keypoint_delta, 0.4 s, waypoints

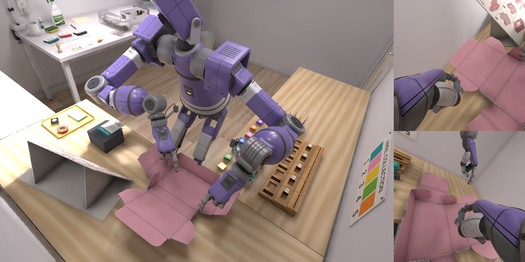R -51 705 572, 2 100 -5, 38 -5 -93, 0, tips 33 78 94, 29 110 122, 5 40 64, -10 38 59. L 132 672 381, 8 100 5, 79 -9 60, 0, tips 33 -78 94, 29 -110 122, 6 -40 64, -10 -38 58. Base. Camera 838, 6 69 72, 100 -9 0

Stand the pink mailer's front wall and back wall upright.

R500500500t500500500i500499500m500500500r500500500 L500500500t500500500i500500500m500500500r500500500 B467502498
